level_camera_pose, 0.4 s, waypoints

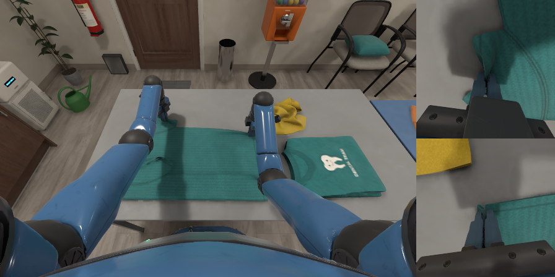R 219 694 501, 0 100 1, 1 1 -100, 7. L -238 693 603, 0 100 0, -51 0 -86, 7. Base. Head 0 56. Camera 1488, 0 83 56, 100 0 0
R555673375500600501501501400007 L440673401500600500449500414007 B500500500 E500500

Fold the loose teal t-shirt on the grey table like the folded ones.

R555674375500600501501501400008 L440674400500600500449500414008 E496503
